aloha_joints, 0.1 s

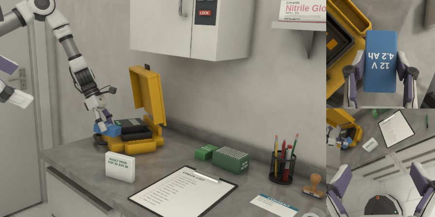R joints 170 39 116 30 -27 116, 544 -273 1317, 53 66 -54, 52 -75 -41, 96. L joints 129 28 105 77 -8 57, 610 343 1020, 45 -26 -86, -40 -91 6, 51. Torso joints 778. Camera 790 -852 1446, 3 96 -28, 100 -2 4
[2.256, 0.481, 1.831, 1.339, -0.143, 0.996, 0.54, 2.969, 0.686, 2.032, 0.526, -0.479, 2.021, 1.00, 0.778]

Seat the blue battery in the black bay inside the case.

[2.258, 0.477, 1.786, 1.264, -0.064, 1.214, 0.38, 2.970, 0.687, 2.032, 0.524, -0.479, 2.023, 1.00, 0.778]
